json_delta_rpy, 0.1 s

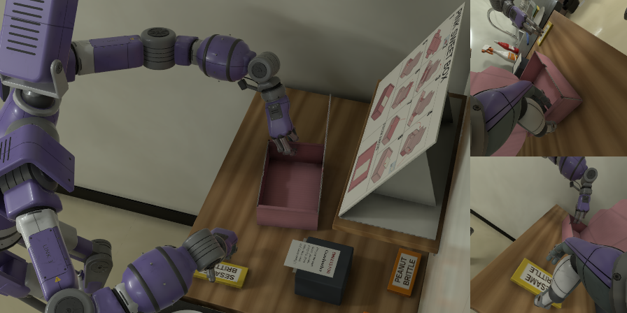R 454 -277 886, 0 0 -100, 44 90 0, 72, tips 15 4 125, 24 90 126, 6 91 126, -10 40 66. L 688 63 905, 46 5 -89, 19 97 15, 25, tips 15 -34 124, 23 -74 125, 6 -74 124, -10 -42 58. Base. Camera 418 -1266 2304, 6 68 -73, 99 -13 -4

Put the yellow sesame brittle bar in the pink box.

{"left": {"position": {"x": -0.4, "y": 3.5, "z": 12.0}, "rotation": {"roll": -1.2, "pitch": 0.7, "yaw": 2.3}, "grip": 0.66, "thumb": {"thumb_x": 0.0, "thumb_y": 6.2, "thumb_z": 1.2}, "index": {"index_x": 0.0, "index_y": -5.3, "index_z": 1.1}, "middle": {"middle_x": 0.0, "middle_y": -6.2, "middle_z": 0.6}, "ring": {"ring_x": 0.0, "ring_y": -0.1, "ring_z": 0.9}}}
